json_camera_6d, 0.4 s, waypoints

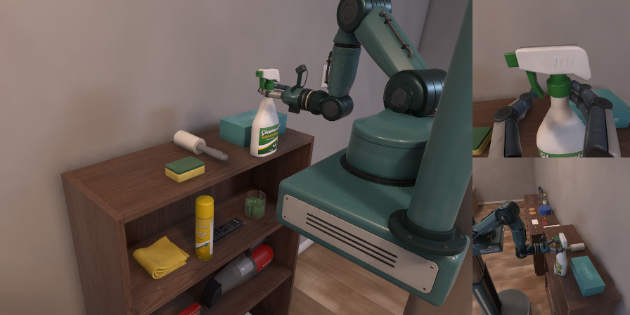R 95 -200 1037, -73 -31 61, 68 -21 70, 42, tips 0 -25 123, 10 32 125, -10 31 125. Camera 1497, 4 -91 -41
{"arm": {"position": [0.095, -0.200, 1.037], "rotation": [0.083, -0.927, -0.365, 0.682, -0.215, 0.699], "gripper": 0.042, "thumb": [0.000, -0.025, 0.123], "index": [0.010, 0.032, 0.125], "middle": [-0.010, 0.031, 0.125]}}

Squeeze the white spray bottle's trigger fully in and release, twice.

{"arm": {"position": [0.095, -0.200, 1.037], "rotation": [0.087, -0.928, -0.362, 0.680, -0.210, 0.702], "gripper": 0.094, "thumb": [0.000, -0.063, 0.118], "index": [0.010, 0.047, 0.124], "middle": [-0.010, 0.044, 0.125]}}
